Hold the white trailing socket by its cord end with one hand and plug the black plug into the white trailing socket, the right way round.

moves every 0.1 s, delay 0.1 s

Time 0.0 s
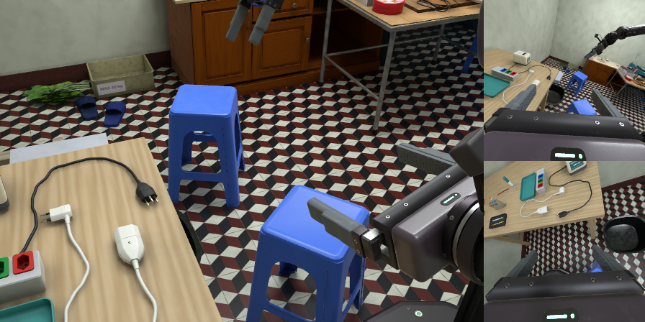C536 R503599488459579454461530587110e600510531 L533579351453526584583481552110e640576299

R501499500 L502499500
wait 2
Re501503500 Le498503500
hold
R502498499e503506499 Le497505499
Re503507498 L501498500e496507499
Re503509498 Le496508499
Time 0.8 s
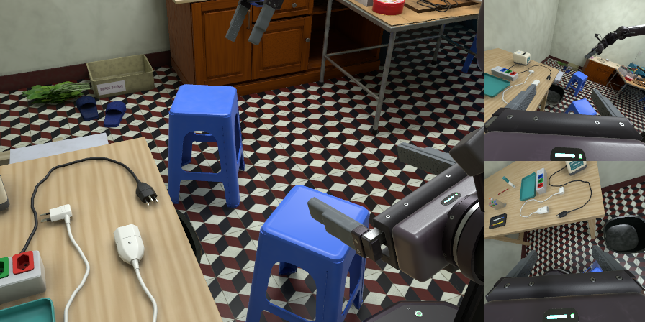C536 R503599488459579454461530587110e602512530 L533579351453527584583481552110e640578298

Re503509499 Le496508499
Re504510498 Le496509499
R501498500e504511498 Le496510498
Re504513498 Le495511498
Re504514498 Le494512499
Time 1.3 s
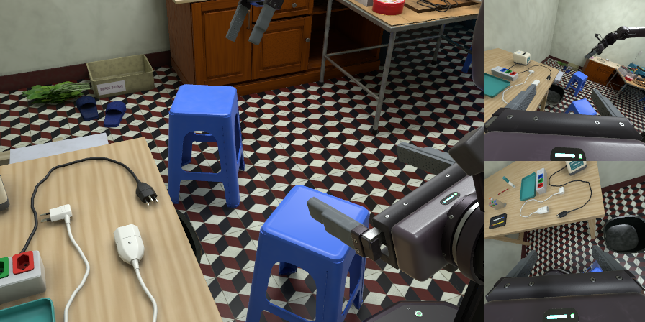C536 R503599488459579454461530587110e605518529 L533579351453526584583481553110e638584298

Re505515497 Le494513499
Re504515497 Le494513498
Re504516497 Le493513498
Re504517497 Le492513498
Re504517497 Le492513499
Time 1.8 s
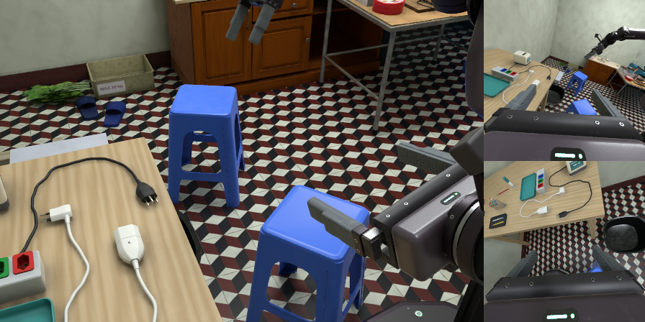C536 R503599488459579454461530587110e608527527 L533579351453526584583481552110e635591296

Re503517497 Le492513499
Re503517497 L501498499e492512499
Re502517497 Le492512499
Re502516497 Le492512499
Re502516497 Le492512499
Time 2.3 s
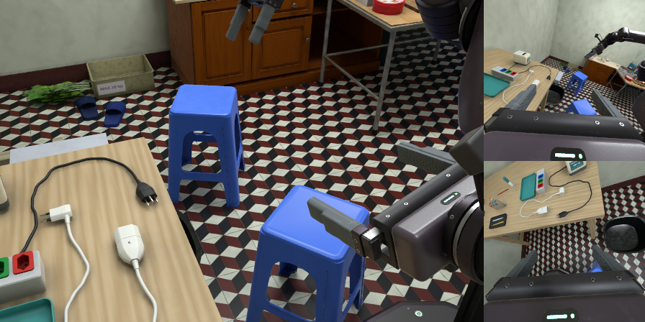C536 R503599488459579454461530587110e611536525 L533579351453526584583481553110e631598296

Re501517497 Le492511499
Re501517497 Le492511499
Re500517498 Le491511500
Re499517499 Le492510500
Re499518499 Le493509500
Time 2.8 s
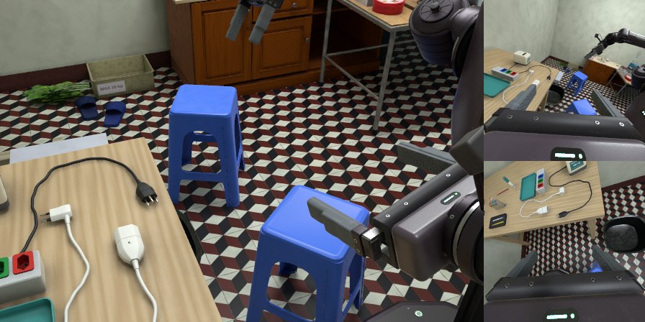C536 R503599488459579454461530587110e612546524 L533579351453526584583481553110e627604295

Re498519499 Le492510500
Re498519499 L502500500e492510500
R501500500e497518498 Le492509500
Re497516498 Le492508501
Re497514499 L501500500e493506501
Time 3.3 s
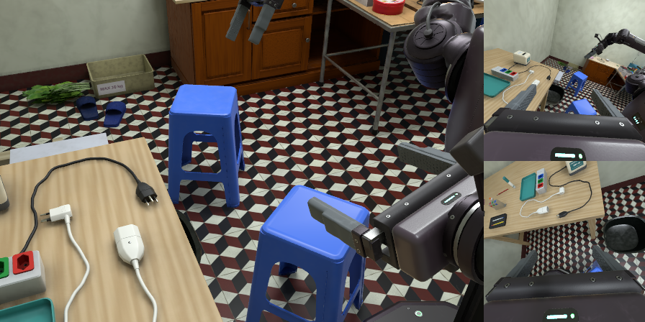C536 R503599488459579454461530587110e611556523 L533579351453526584583481552110e623609295

Re497511499 Le495505501
Re497510499 Le495505501
Re497509499 Le496504501
Re497507499 Le497503501
Re497506500 Le497503501
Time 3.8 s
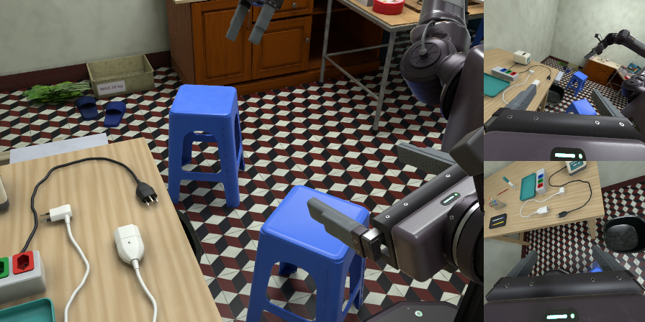C536 R503599488459579454461530587110e610562522 L533579351453526584583481552110e620612295

hold
Re498504500 Le498502500
hold
hold
hold
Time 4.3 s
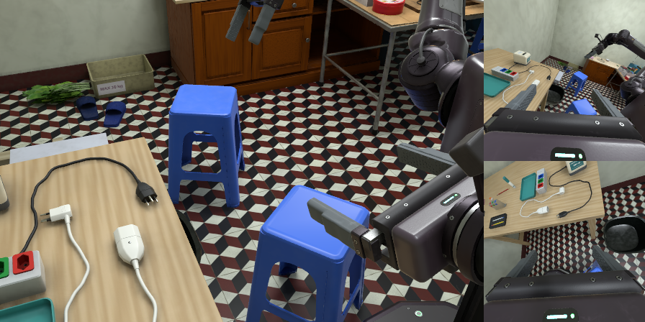C536 R503599488459579454461530587110e610564522 L533579351453526584583481552110e619612296

hold
R499503498500502500470 L498503503500499500470
R497505495501504499500e491505505 L494507506499499500500e501501500
R493509492501507497500e485507508 L487513509498498500500e503498498
R489512490501510496500e479508510 L482518513498497500500e502498499
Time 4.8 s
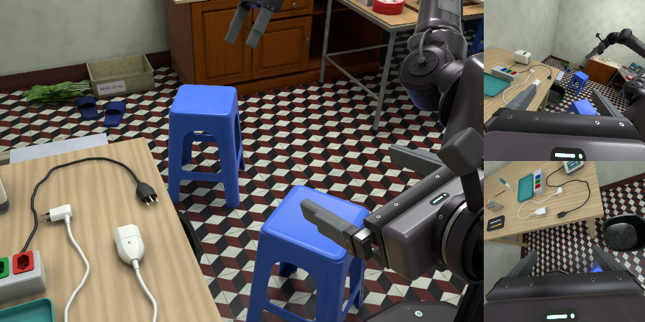C536 R501601486458580457468531590099e607565524 L530582353451528583582482554110e620612295

R486517487502512496500e471510511 L476523518497496500500e495503503
R483520484502515495500e465510510 L471527521497495500500
R482522482502517494500e463502503 L468531523496495500500
R481522481503517494500e464494496 L467532524496495500500
R482522481503517494500e463489491 L467531524496494500500
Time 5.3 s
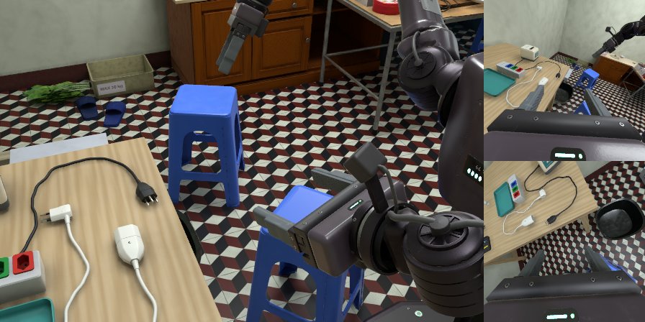C536 R491613477457586473498528596080e589567526 L513598365445534577577485562080e612615299

R482522481502518494500 L467531523496494500500
R482521481502518494500 L467531524496494500500
R482521481502518494500 L467531524496494500500
R482522481503517495500 L467531523496494500500
R483522481503517495500 L467531523496494500500
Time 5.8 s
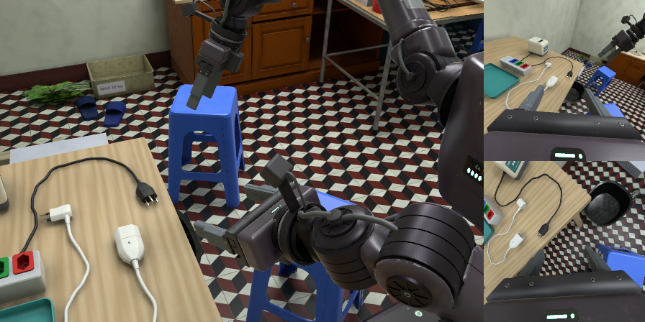C536 R480626467462592492534522592080e568560515 L493616379438540568570490571080e601618308

R483521481502518494500 L467531524496495500500
R483521481502518494500 L467531524496495500500
R483522480502517494500e461500461 L467531524496494500500
R483522480502517494500e460507462 L468531523496494500500
R483522481502516494500e461512462 L469530522496495501500
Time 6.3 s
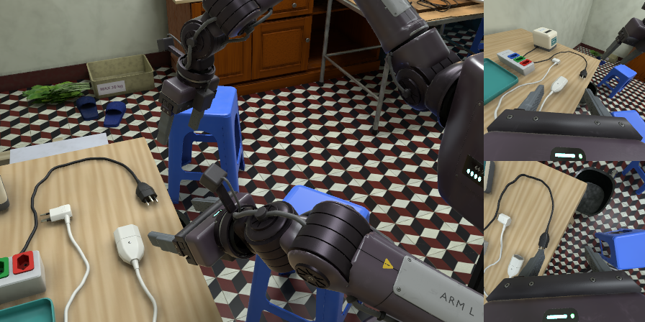C536 R470638456474596508565512575080e547557495 L474633392432545558563495578080e588620322

R484522480502516495500e465513459 L470528522496495501500
R484522480502515495500e470513456 L473526520497495500500
R484520480502513496500e473516456 L476523518498496500500
R485518482501510497500e475524465 L481519513498497500500
R488516485501508498500e475532476 L486514510
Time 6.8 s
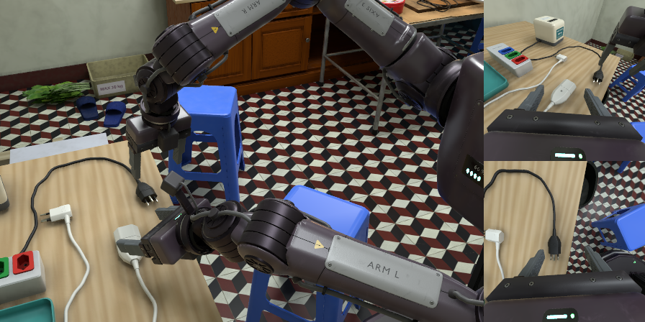C536 R460650445486598516583502556080e532566473 L459648403428548550557499582080e579620340

R491512489501506499500e479532483 L491509507499499500500
R495508493500504499500e484527487 L496504505
R499504496500502499500e491517491 L499501502
hold
hold
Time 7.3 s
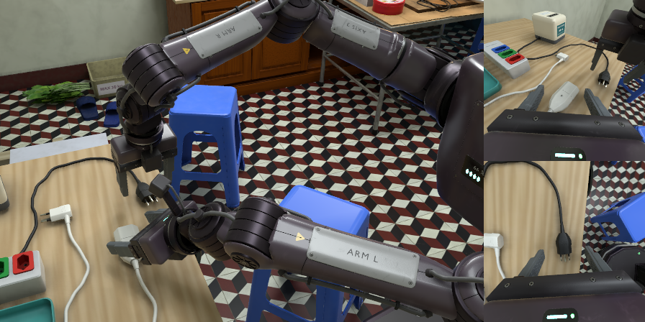C536 R456655441490598518587500550080e525576469 L455651405428549549556500583080e577619345

hold
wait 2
R502498500 L503499500
R503498500 L504499500
R503498500
hold
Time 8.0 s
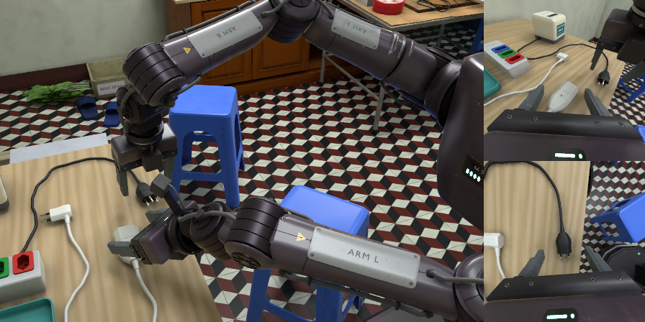C536 R457655441490598518587500550080e525576469 L456651405428549549556500583080e577620345

hold
hold
R500502502500500500483 L499501502500500501503
R498505505 L496505506
R496508509e499502496 L494510509
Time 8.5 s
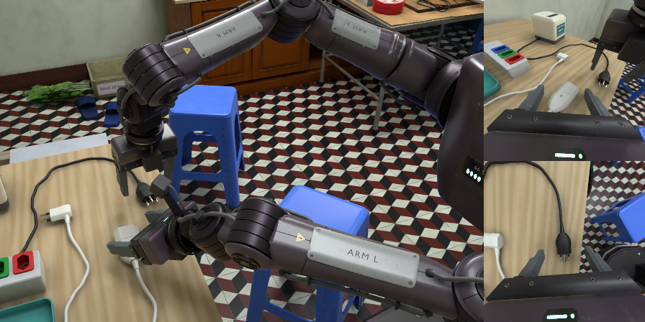C536 R456656442490598518587500550080e525577469 L454652406428548549556500583080e577620347

R495511511e499502495 L493512509
R496511508e498504496 L496513505500499500500
R499510504500499500481e497505496 L500513501
R501507501e498504496 L502511499
R502504500 L503507499
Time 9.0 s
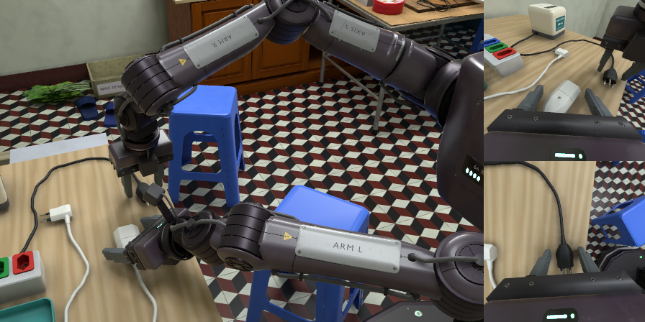C536 R454662446490598518586499551053e525577469 L452660409427548549556500583083e576621355

R501501500
hold
hold
R502499500 L502499500
hold
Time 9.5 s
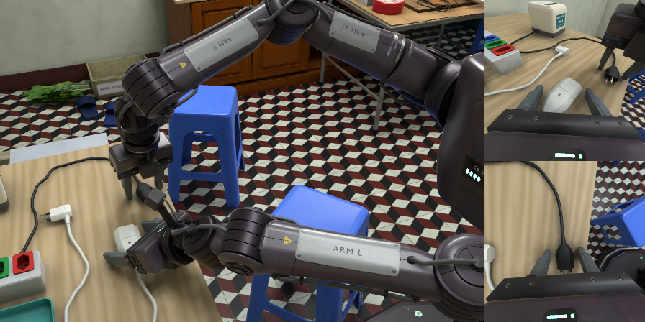C536 R454663446490598518586500551053e525577469 L452661409427548549556500583083e576621355

hold
hold
hold
L504498499
hold
hold
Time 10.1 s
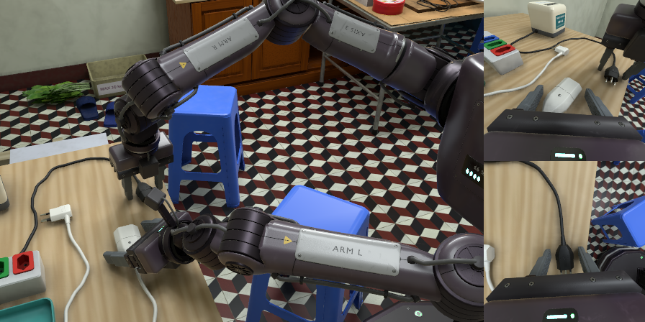C536 R454663446490598518586500551053e525577469 L452660409427548549556500583083e576622354

hold
R502499500500500501460 L503499500500500500460
R502499500500500501460 L503498500500500500460
R502499500500500500460 L503498500500500500460
hold
R502499500500500500460 L502499499
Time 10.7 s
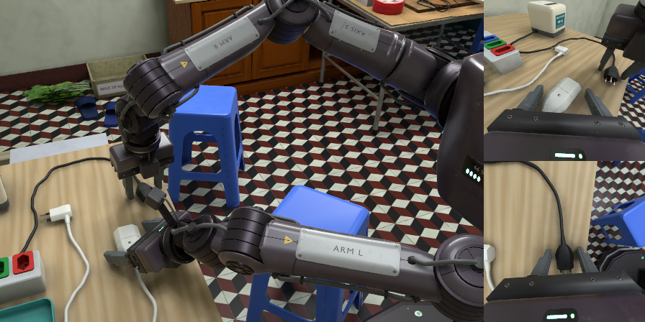C536 R454663446489598518586500551036e525577470 L452660409427549549556500583075e576621354

R502499500500500500490 L502499499500500500460
R501499500500500500490 L503499500500500500490
R501499500500500500490 L503499500500500500490
L502499499500500501490
L502499499500500501490
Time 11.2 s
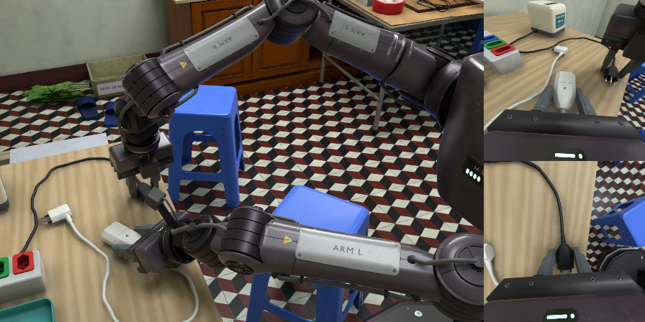C536 R454663446490598518586500551035e525577470 L452660409428549549556500583045e576621355

L503499500500500500460
L503499500500500500490
L503499500500500500490
L503499499500500500490
hold
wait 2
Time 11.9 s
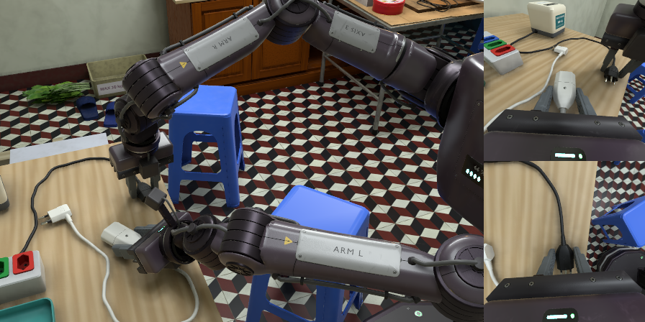C536 R454663446490598518586500551035e525577470 L452660409427548549556500583044e576622354

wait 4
Le498493503
L502498500e498488502
Le498488502
Le498489502
Le498491503
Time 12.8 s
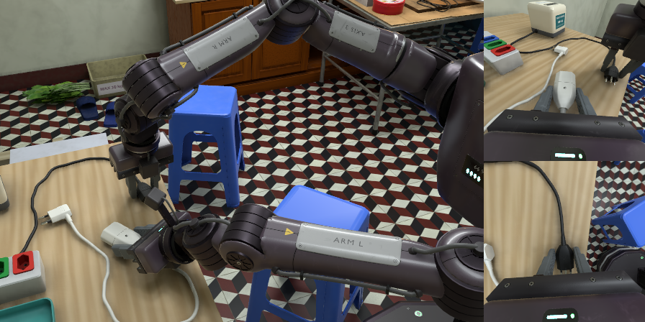C536 R453663446490598518586500551035e525577470 L452660409427548549556500583044e575617353

Le497490504
Le498489504
Le498490505
Le499491506
R502498500 L503496499
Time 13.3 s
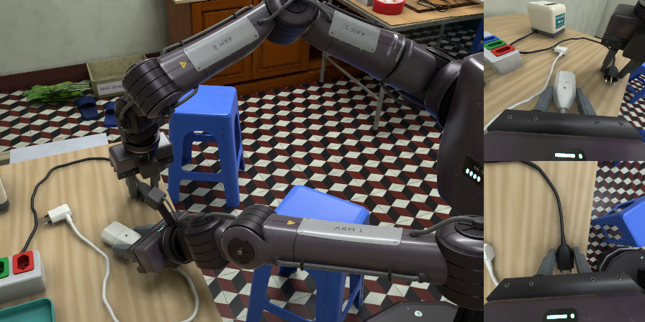C536 R453663446490598518586500551035e525577470 L452660409427549549556500583044e575611352

R502495500 L503493499
R502491500 L502488499502500499500
R502488499 L503484499504499497500
R501487498500500501500 L504484497507499495500
R500487496499499502500 L504487496510499493500
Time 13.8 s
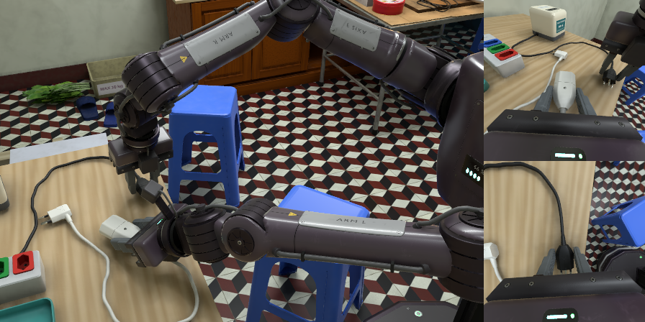C536 R453658446489598518586500551035e526575469 L452654409429548551555493583044e575607351

R498489493497498503500 L504490495512499491500
R497490490495498504500 L505491495514498490500
R497491488493497505500 L505492495515498490500
R496491487493496505500 L505492495515498490500
R495492486493496505500 L506492495515498490500
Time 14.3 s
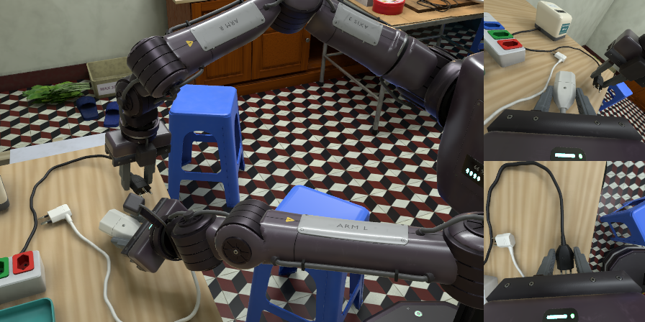C536 R451653440481598507583512554035e527573475 L453650406436546562548461579044e575608350

R495493485493496506500 L506491495515498490500
R496492486492497506500 L505492495515498489500
R496491487492497506500 L505492495515499490500e499504508
R496492487493496506500 L506491495515499490500e499504507
R495492485493496506500 L506490494515498490500
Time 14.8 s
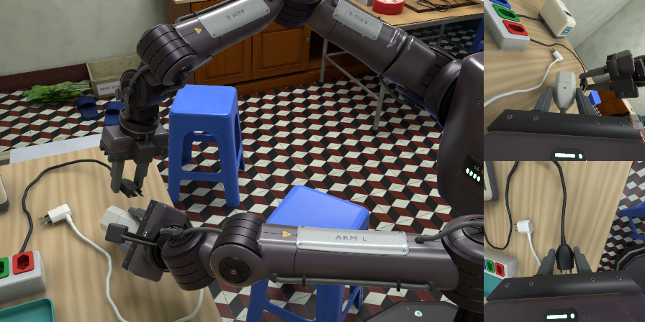C536 R448650433471595492577528557035e529573482 L455646403443539572535432564044e575610351

R496491485493496505500 L506491495515498490500
R496491486493496505500 L505491494515498489500
R496492486493496506500 L506491495515498489500e499505506
R496492487493497506500 L507491496515498490500e501506498
R496491486493497506500 L506491493515498490500e501507499
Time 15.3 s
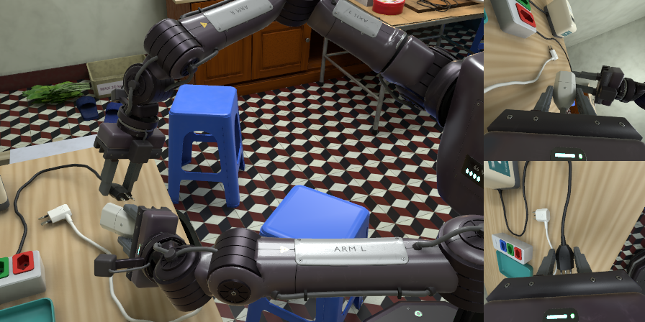C536 R445646426463591479570542557035e530575486 L456642401446529579518412544044e575612352

R496490486493496506500 L506490494515498490500
R495491486493496506500 L506491494515498490500
R496491486492496506500 L506491495515498490500e500506503
R496491486492496505500 L506490495515499490500e500506502
R496491487493496505500 L506489494515499490500e501506502
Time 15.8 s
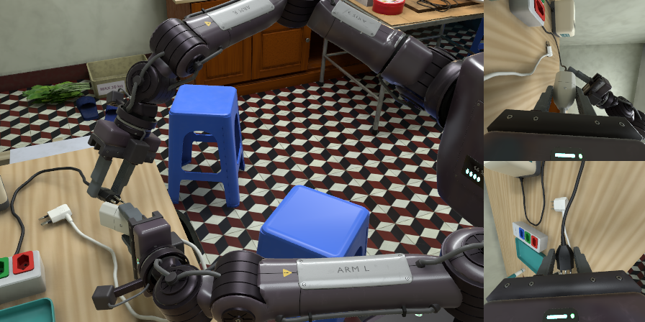C536 R441641417456581462560558555035e531578492 L457637398448514584496401514044e576615349

R496491486493496506500 L506491494515498490500e500506499
R496491486493496506500 L506491493515498489500
R496490487493497506500 L506490493515498489500
R497490487493497506500 L506490494515498490500
R497491486493496506500 L506490494515498490500
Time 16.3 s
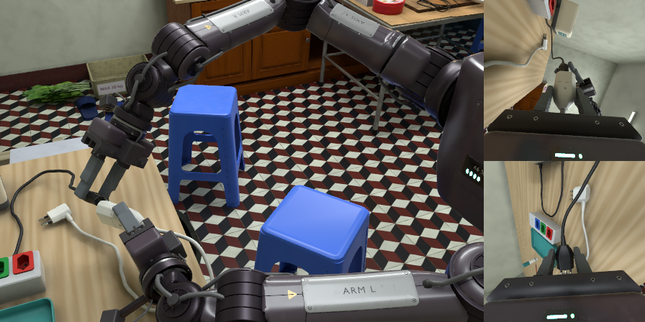C536 R438637410451572450551570550035e531580494 L458633394447502585478403488044e577618346

R497491486493496506500e499500498 L505490494515499490500
R497491487493496505500 L504491493514499490500
R497490488493497505500 L505491495513499491500
R498494492495498504500 L505494496510498493500
R500495494497498503500 L504496497506499495500
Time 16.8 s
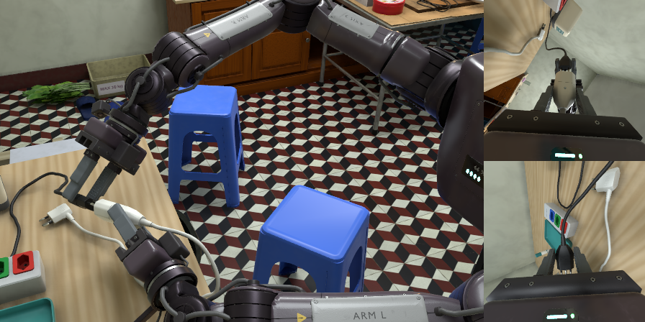C536 R436633403448559438540581543035e530582495 L458628391443489581461416461044e580624340

R501496496e498498495 L503497498503500498500
Re498497494 L503497499
R501498500
hold
hold
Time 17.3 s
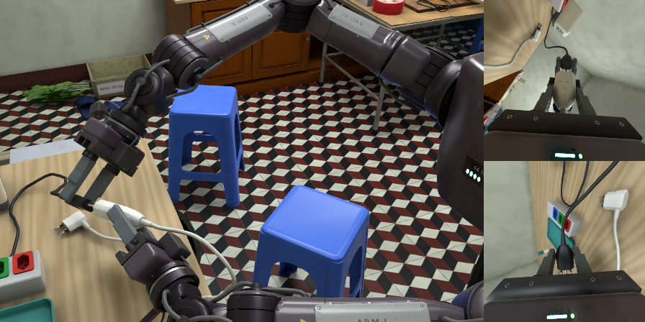C536 R435633402448558437539582543035e531582495 L458628390443488581460418459044e580624340

L503498500
hold
hold
R503498499
R506498497499500501500
R509498495
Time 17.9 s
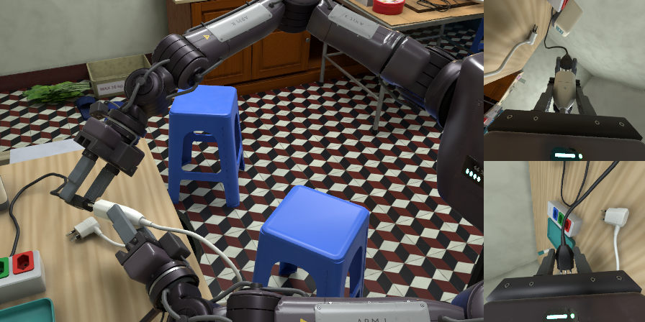C536 R436632402448558437539582543035e531582495 L458628390443488581460418459044e580624340

R512497494
R513497493
R513497493
R512497494
R510497494500499500500
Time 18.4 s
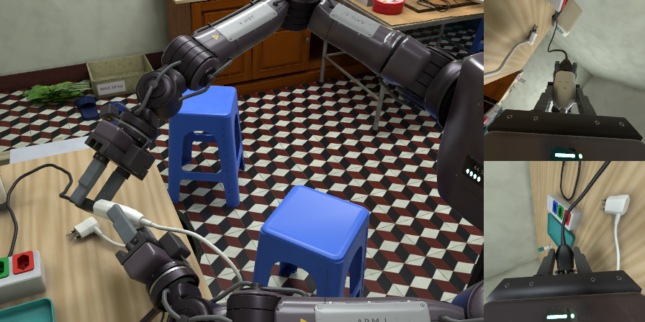C536 R442632399448557436539582542035e532581497 L458628390443488581460418459044e580624340

R508498495
R508498495
R507498496
L502499501500499500500
hold
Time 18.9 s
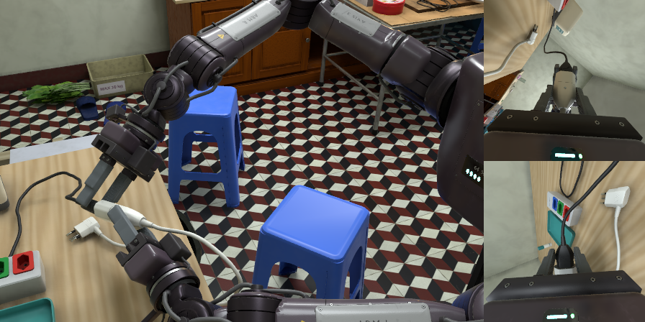C536 R444631398447557437539582542035e532581497 L459628390443488581460418459044e580624339

L501499502
hold
hold
R506498496
R508498495 L500499503
R510497493499497499500 L499499505
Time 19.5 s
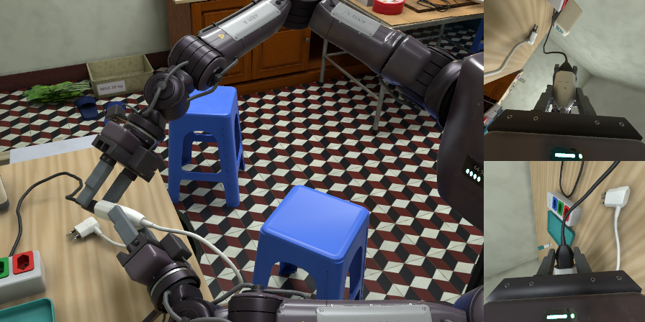C536 R444631397447557437539582542035e532580497 L459628390443487581460418459044e580624340

R510497493 L500499506500499499500
R512497491499496500500 L500499506
R514496489 L499499507
R514496489499496499500
R514495488499495499500 L498499508
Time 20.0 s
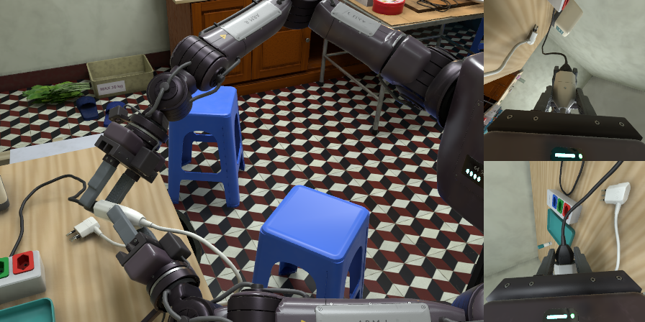C536 R445631396448557436538582542036e532580497 L458628390443488581459419459044e580624340

R513495489 L498499508
R514496489499495499500 L498499509
hold
hold
hold
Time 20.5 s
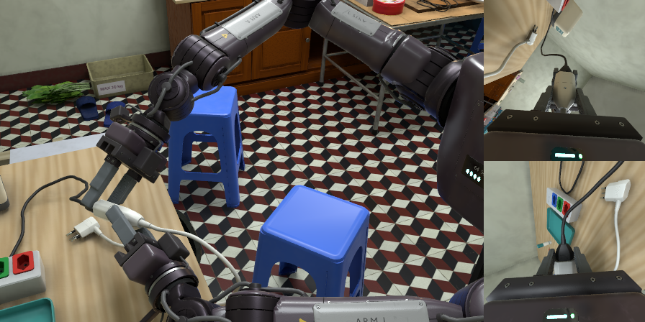C536 R446631396448557436539582542036e532580497 L458628390442487581460419458044e579624341

hold
hold
R510497491 L501499508
R509497492499497500500 L501499507
R507497494 L502498506
R505498497500499500500 L503498504
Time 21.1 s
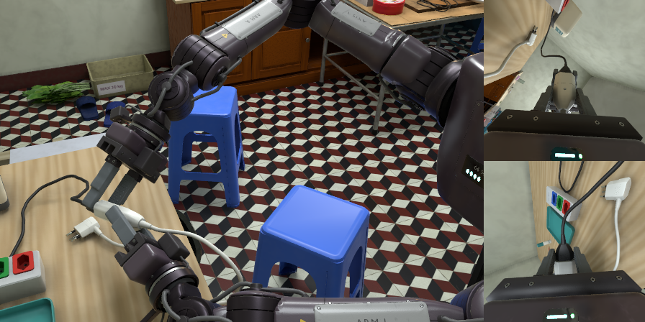C536 R446631396449557436539582542035e532580497 L458628390442487580460418458044e580624340

R502499499 L504498503500501500500
R500499500500500501500 L504498501
R499500502500501501500 L505498500
R498500503501502501500
L505498499
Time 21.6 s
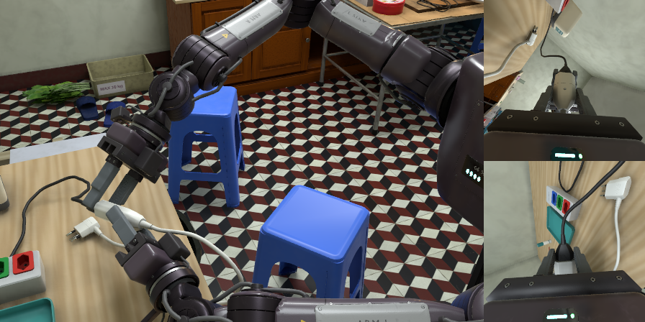C536 R447631396449557436539582542035e532580497 L458628390442488581460418459044e580625340

hold
hold
R498500502500501501530
L505498500
R499499500
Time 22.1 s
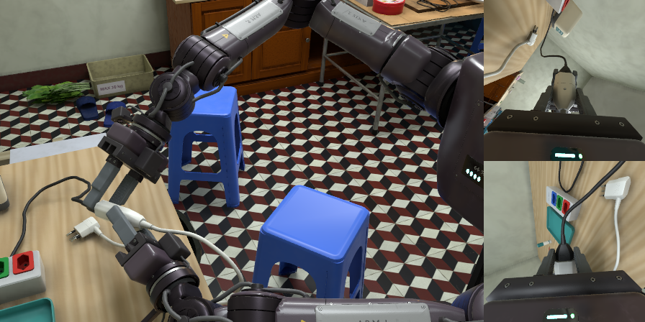C536 R447631396449557436539582542035e533580498 L458628390442488581460418459044e580624340

R500499499 L504497500
R501499499 L504497501
R503499500
R505496503
R507492507
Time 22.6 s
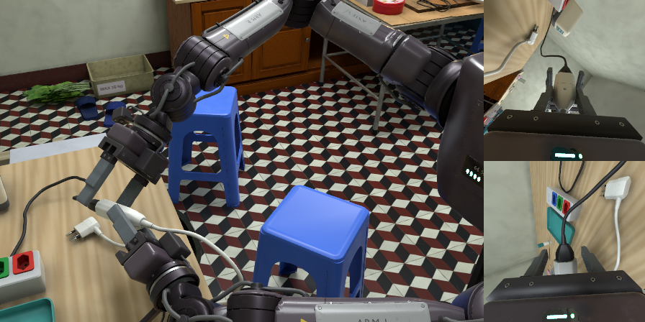C536 R447631396448557436539582541065e532580497 L459628391443488581459418459044e580624340

R512487513
R515482519500499500500 L503499500499500501500
R515477526 L503500501497500503500
R513474532 L502501503494500505500
R510473534 L501503504491500507500
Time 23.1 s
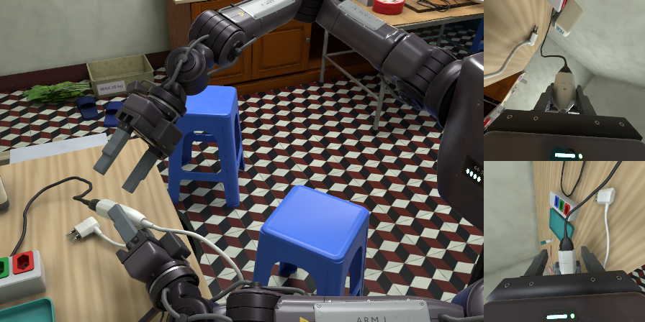C536 R453622406448556436538583542065e538581507 L459628391443489582461416462044e580624340

R507473533 L501505506488501509500
R505478527 L502506507486501511500
R503485518 L502506506485501511500
R502492508 L501506506485501511500
L501506506485501511500
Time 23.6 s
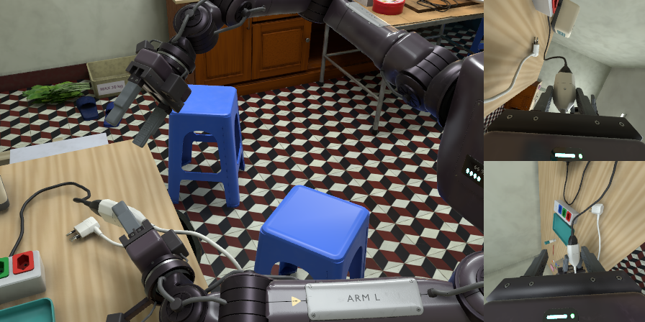C536 R455611421448556436538582542065e546585516 L458632395446501584478404486045e577619344

L502506506485501511500
L502506506485501511500
R502499500 L501506506485501511500
L501506506485501511500
L502506506485501511500
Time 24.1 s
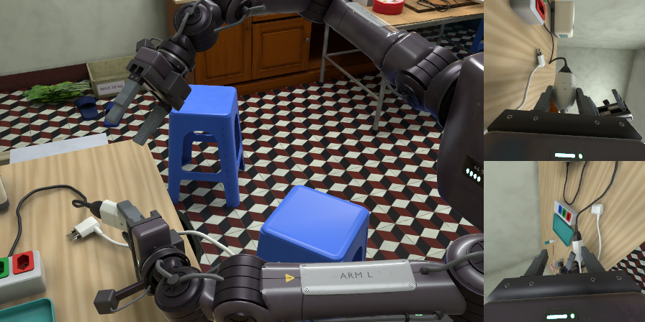C536 R455611421448557436538582542065e546585517 L456637398447516583500402519045e576615348

L501506506485501512500
L501506505485502512500
L501506506485502511500
L501505505485501511500
L501505505485501511500
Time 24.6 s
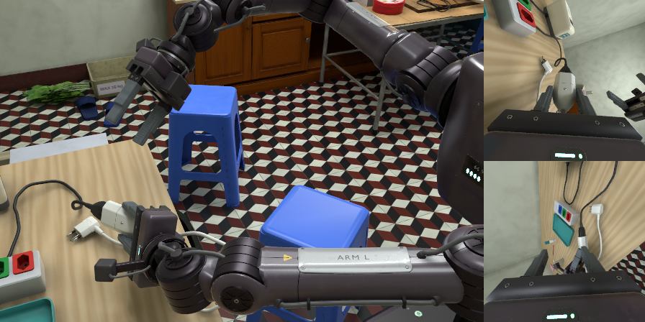C536 R455611421448557436538582542065e546585517 L455641402445529578521414547045e576612348

L501506504485501511500
L500506505485501512500
L500506505485501511500
L500505506485502511500
L500505505485502511500
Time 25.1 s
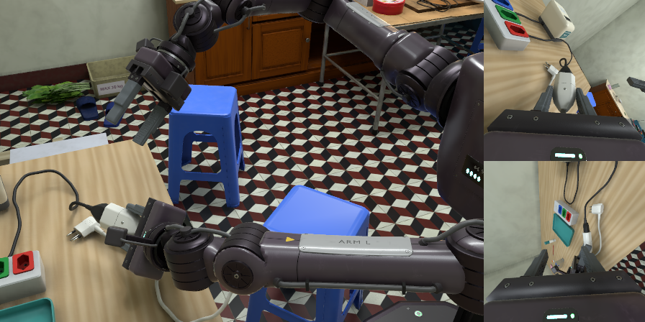C536 R455611421448557436538582542065e546585517 L454645404440538570537435566045e576608348

L500506505485501511500
L500505504485501511500
L500505505485502511500
L500505505485502512500
L499505505485501511500
